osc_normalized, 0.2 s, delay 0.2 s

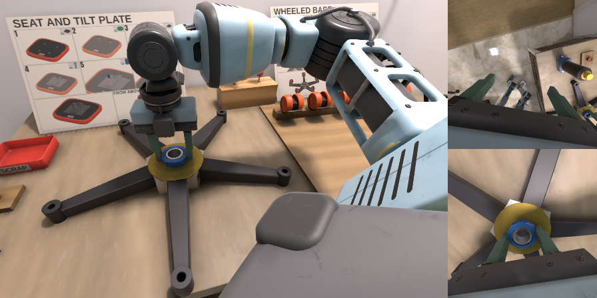R 500 -271 57, -1 -1 -100, -73 -69 1, 54. L 501 265 275, 0 -1 -100, 44 -90 1, 110. Base. Head -52 40. Camera 205 -66 362, 47 -60 -65, -79 -62 0

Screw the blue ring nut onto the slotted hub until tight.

[0.001, 0.001, 0.011, -0.012, -0.002, -0.616, 0.19, 0.000, 0.000, 0.000, 0.000, 0.000, 0.000, -1.00, 0.000, 0.000, 0.000, 0.000, 0.000]
